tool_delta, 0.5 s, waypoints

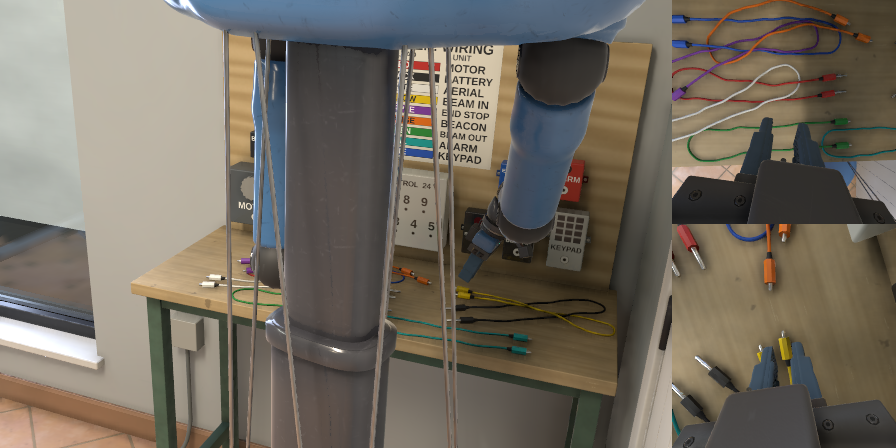R 328 647 1491, -34 92 19, 48 0 87, 19. L -7 513 1439, 20 92 33, 86 0 -52, 26. Base. Camera 699, 1 34 94, 100 -3 0

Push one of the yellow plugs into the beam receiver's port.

R488500528500501499500 L500500500
